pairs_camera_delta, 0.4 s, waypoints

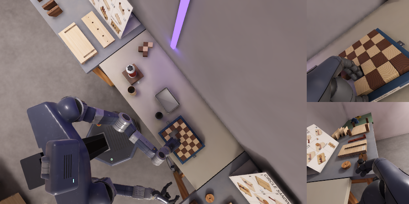R 126 548 1270, 73 -31 61, 44 89 -8, 74, tips 15 2 124, 24 91 126, 6 91 125, -10 41 66, -21 40 59. L 139 295 1390, 5 14 99, -79 62 -5, 41, tips 15 -18 125, 25 -75 126, 6 -74 126, -10 -41 59, -22 -41 53. Base. Camera 1457, 0 -9 -100

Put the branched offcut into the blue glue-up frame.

R: grip=+1 thumb thumb_x=+0 thumb_y=+0 thumb_z=+0 index index_x=+0 index_y=+0 index_z=+0 middle middle_x=+0 middle_y=+0 middle_z=+0 little little_x=+0 little_y=+0 little_z=+0 | L: position x=+0 y=-1 z=-11 grip=-1 thumb thumb_x=+0 thumb_y=-1 thumb_z=+0 index index_x=-1 index_y=+1 index_z=-1 middle middle_x=+0 middle_y=-1 middle_z=+0 ring ring_x=+0 ring_y=+1 ring_z=+5 little little_x=+0 little_y=+1 little_z=+5 | base forward=+0 left=+0 turn_left=+0.0
